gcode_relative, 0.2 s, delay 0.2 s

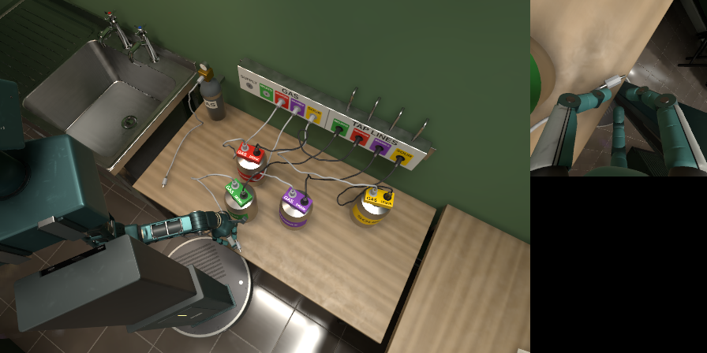R 7 -246 60, -40 -7 -91, -60 77 21, 26, tips 0 -21 152, 19 11 152, -19 11 153. Base. Camera -304 -285 1293, 38 -15 -91, -41 -91 -2

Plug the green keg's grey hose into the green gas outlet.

G91 G1 X-0.8 Y-6.1 Z-11.2
